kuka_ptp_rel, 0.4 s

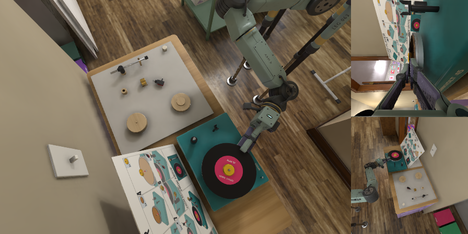R joints 40 100 -107 122 -2 -77 20, 855 139 91, 100 6 -6, -6 -1 -100, 1. Torso joints 617. Base. Camera 1047 31 683, -19 -22 -96, -67 75 -4

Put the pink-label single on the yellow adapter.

PTP_REL {A1 1.14, A2 2.01, A3 3.03, A4 1.54, A5 7.33, A6 1.27, A7 -2.49}
GRIP(15.3)
